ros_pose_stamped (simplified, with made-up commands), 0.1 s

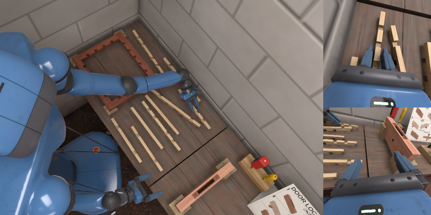R 425 -178 145, 90 23 -36, 37 -84 39, 94. L 708 221 28, 34 -62 -71, -87 -49 0, 28. Base. Camera 330 -267 1482, 12 33 -94, 99 -12 9
right_pose: {position: {x: 0.4251, y: -0.1783, z: 0.1450}, orientation: {x: 0.779, y: 0.275, z: 0.562, w: 0.049}}
right_gripper: {position: 0.0940}
left_pose: {position: {x: 0.7075, y: 0.2213, z: 0.0283}, orientation: {x: 0.796, y: -0.468, z: 0.330, w: 0.194}}
left_gripper: {position: 0.0280}
base: {forward: 0.0000, left: 0.0000, turn_left: 0.000}

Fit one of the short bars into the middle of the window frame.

right_pose: {position: {x: 0.4250, y: -0.1784, z: 0.1451}, orientation: {x: 0.779, y: 0.275, z: 0.562, w: 0.049}}
left_pose: {position: {x: 0.7067, y: 0.2218, z: 0.0278}, orientation: {x: 0.797, y: -0.468, z: 0.329, w: 0.194}}
left_gripper: {position: 0.0000}
base: {forward: 0.0000, left: 0.0001, turn_left: 0.000}
